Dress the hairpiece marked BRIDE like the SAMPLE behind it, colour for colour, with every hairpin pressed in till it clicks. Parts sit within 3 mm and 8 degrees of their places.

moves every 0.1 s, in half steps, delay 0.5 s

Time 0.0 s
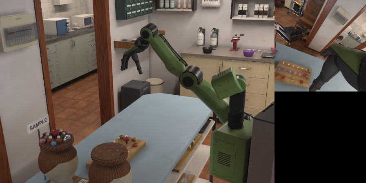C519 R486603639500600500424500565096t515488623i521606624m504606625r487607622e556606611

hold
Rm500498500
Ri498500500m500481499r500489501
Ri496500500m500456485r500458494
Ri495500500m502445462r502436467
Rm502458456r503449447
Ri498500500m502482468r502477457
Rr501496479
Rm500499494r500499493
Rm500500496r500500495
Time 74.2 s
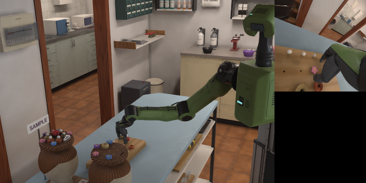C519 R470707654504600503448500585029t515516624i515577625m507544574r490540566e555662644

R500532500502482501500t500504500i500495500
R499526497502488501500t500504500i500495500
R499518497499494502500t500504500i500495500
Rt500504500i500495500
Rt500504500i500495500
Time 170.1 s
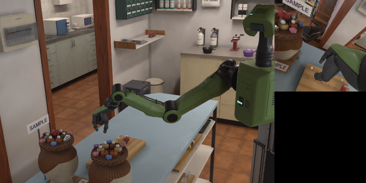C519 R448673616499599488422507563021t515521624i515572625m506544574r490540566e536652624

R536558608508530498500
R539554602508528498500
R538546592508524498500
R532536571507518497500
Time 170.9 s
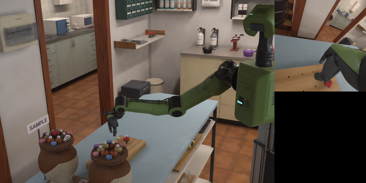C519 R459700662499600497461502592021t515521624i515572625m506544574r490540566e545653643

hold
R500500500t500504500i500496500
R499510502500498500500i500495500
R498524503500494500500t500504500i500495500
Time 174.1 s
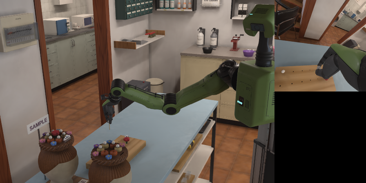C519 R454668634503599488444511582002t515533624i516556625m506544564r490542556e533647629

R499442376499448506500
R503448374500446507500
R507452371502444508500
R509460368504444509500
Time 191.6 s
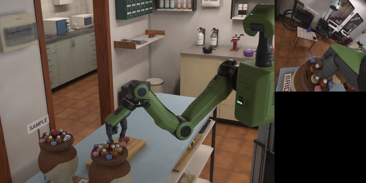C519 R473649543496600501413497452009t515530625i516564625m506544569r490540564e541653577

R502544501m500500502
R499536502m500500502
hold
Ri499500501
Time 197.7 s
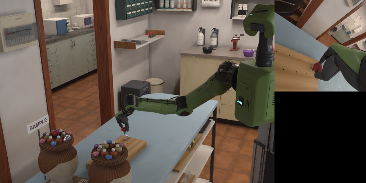C519 R472690659518597518434498575015t517524625i515565625m507543567r490540559e552656648

R481424391497450501500i502484495r500501499
R483428388499448502500t500516496i503483495
R488432383500446504500t500517496i503482495
R493436379501444505500i503482494
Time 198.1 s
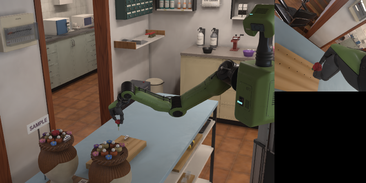C519 R465668637515598516416503555016t519523625i515565626m507544563r490542556e540653636

R497442377501444505500t500518495i503481494
R499446373503444507500t500519495
R502456371503446507500i503480494
R506466369504446505500t499520494i503480493
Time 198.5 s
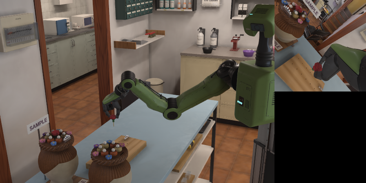C519 R461652614507598519402503519016t517524624i515566626m507545563r490543555e533650620

R512478367504448505500i504479493
R516492368502452504500t500521494
R520516377501458503500i504478492
R520536393499464502500
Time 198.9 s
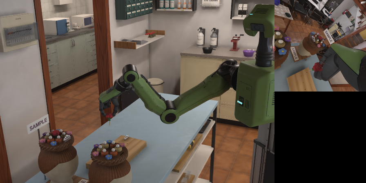C519 R460640588494597522402499478016t517524624i515565626m507545563r490543555e530646602

R515548432500478500500t502524493i503475491
R508544470t501517496i502483495
R505530491498498499500t501514497i502486496
R501510498
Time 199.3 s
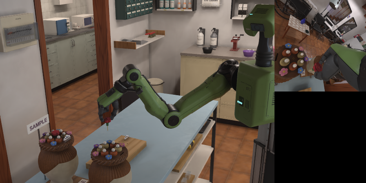C519 R462636561483597520417497444016t516524624i516566626m507545563r490543555e532645583

hold
hold
R500506500
R499514502
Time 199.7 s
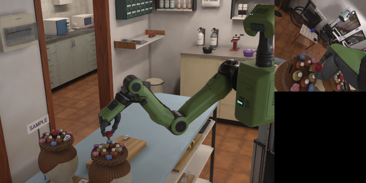C519 R464645548480596518426497433016t516524624i515565626m507545562r490543555e537649579

R499518502
R499516502
R500514500
R500512500
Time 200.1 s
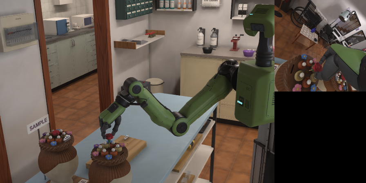C519 R464646548480596517426497433016t516524624i515565626m507545562r490543555e537650579

R500508500
hold
hold
hold
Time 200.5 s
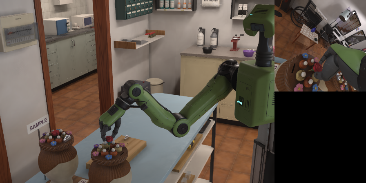C519 R464649549480596517426497433016t516524624i515565626m507545562r490543555e539652580

R499504502497506498500t501516496i502483495
R499510506493512496500t501517496
R500518504495510497500
R499522502
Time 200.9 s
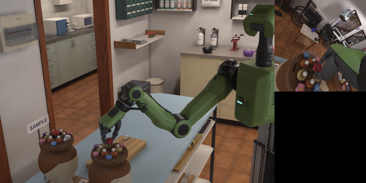C519 R464651548480596517426497433016t516524624i515565626m507545562r490543555e539652580

R500528500t502520495i504480493
R500526500t502523493i504476491
R500522500t503527492i505473490
Rt504530490i505471488
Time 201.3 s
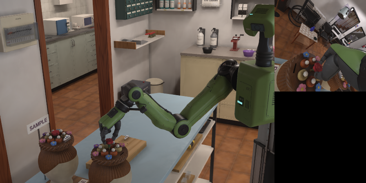C519 R464652549483597515422496438016t515524624i515565626m507545562r490543555e539653581

Rt505532489i504468486
Rt508533488i501466484
R502516501t507526492i502474490
R502510501t502509498i502491498
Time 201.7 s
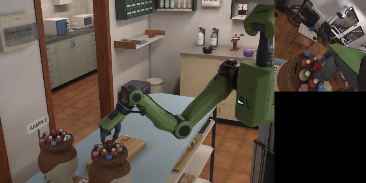C519 R464654549482597515422495438015t514524624i517565626m507545562r490543555e540654581

R500504500t499500500i503501501
R500502500t499498500i503502500
R500500500t499497500i501502500
R502496501500500500500t499497500i501502500
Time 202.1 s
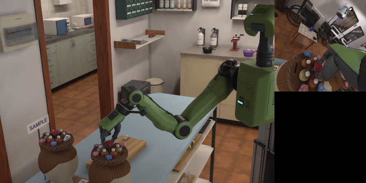C519 R464655549482597515422495438015t513525624i515565625m507545562r490543555e540655581

R502492501
R500486500t500500499i502501500
R500480500t500501500
R501478498i500501500m500500501r500500501
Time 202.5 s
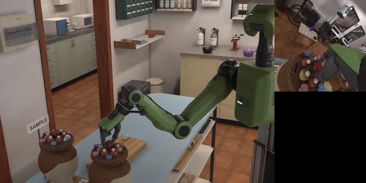C519 R464655549483597515422496438019t512523624i518568626m507545562r490543555e540654581

R501478498t502500500i498501499m500499505r500498504
R500486500t502500500i497501499m500499507r500498506
R500494500t502500500i497501499m500499507r500498506
R500500500t502500500i498501500m500500506r500499506
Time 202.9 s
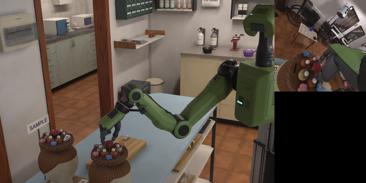C519 R464652549483597515422496438021t512522624i520570626m507545562r490543555e539653581

Rm500500504
Ri499501500m500500503r500500503
Ri499500500
R499500497t500504500i499496500r500500501
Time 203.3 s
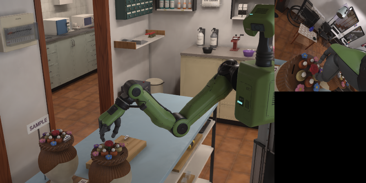C519 R464649549483597515422496438020t513522624i517571625m507544569r490541561e538651580

R500498493500498500500
R500496493i500495500
R500498496499500497500t500503500i500495500
R498500499500502496500t500503500i500495500
R498500499500504493500i500495500
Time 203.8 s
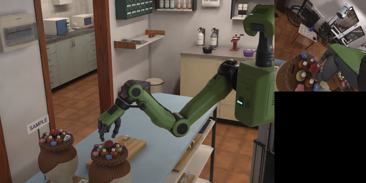C519 R464649549483597515422496438020t515522624i515571625m507544574r490540566e538651580

R497500501498506492500t500503500i500495500
R497502501500506493500t500503500i501495500
R500502500499504495500t500503500i501495500
R500500500499504497500t500503500i501495500
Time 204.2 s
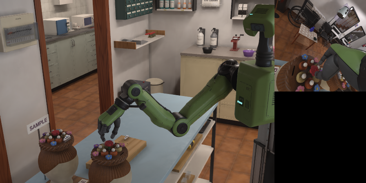C519 R464649548485598515422497438012t515527624i515565625m507544574r490540566e537650579

R500502500499502497500t500503500i500495500
R500508500t500504500i500495500
R500516500i501495500
R500522500t500504500
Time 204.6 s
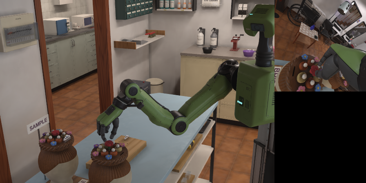C519 R464649548490598515420501440007t515530624i516560626m507544574r490540566e536648579

R502530501t500504500
R502538501t500504500i500497499
R501538503t500504500
R500528504t500504500
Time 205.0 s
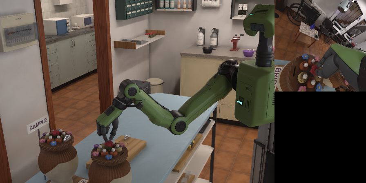C519 R463650548491599514419501442000t515534624i516553626m507544574r490540566e536648579

Rt500505500
Rt500505500
Rt501505499i501493498
R498518503t501502498i501495498
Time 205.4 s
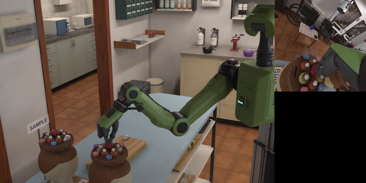C519 R464652547490599514419500441000t515537624i516552626m507544574r490540566e537650580

R496498502t501495499i500503500
R491482523500508496500t501487500i499516501
R486474559499524497500t500486500i498520501
R481494591499536495500i498517500
R470530608500542493500i499506498
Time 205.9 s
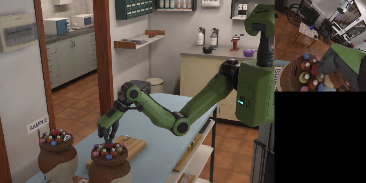C519 R464652548490599514419500442000t514540625i516554626m507544574r490540566e537650580

R465564610502542492500i500501499
R467580606505538491500
R474584606507534492500
R481584603506532494500
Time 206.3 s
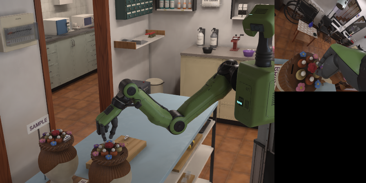C519 R462649556495599515413503451012t515528624i515566627m507544574r490540566e534648586

R486584601508528495500
R489580596508524495500
R494568580507520497500
R498550557505514499500
